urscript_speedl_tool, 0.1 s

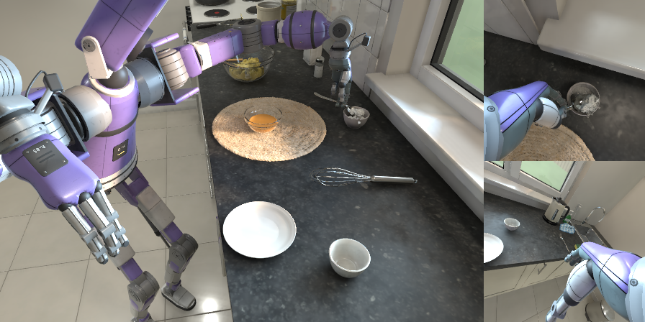R -220 375 332, 0 100 0, 81 0 -59, 96, tips 15 -12 123, 21 106 124, 4 106 125, -13 107 122. L 303 572 1012, -24 72 -65, -42 -68 -60, 0, tips 20 -64 113, 24 -73 126, 6 -69 126, -10 -40 66. Camera 654, -1 63 78, 100 2 0

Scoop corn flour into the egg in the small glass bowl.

speedl(in_tool([0.000, 0.000, 0.000, 0.00, 0.00, 0.00]), a=5) # right
rq_move(0) # right
set_thumb([0.000, 0.000, 0.000]) # right
set_index([0.000, 0.000, 0.000]) # right
set_middle([0.000, 0.000, 0.000]) # right
set_ring([0.000, 0.000, 0.000]) # right
speedl(in_tool([0.007, -0.003, -0.043, -0.10, 0.19, 0.18]), a=5) # left
rq_move(255) # left
set_thumb([0.000, 0.000, 0.000]) # left
set_index([0.000, 0.000, 0.000]) # left
set_middle([0.000, 0.000, 0.000]) # left
set_ring([0.000, 0.000, 0.000]) # left
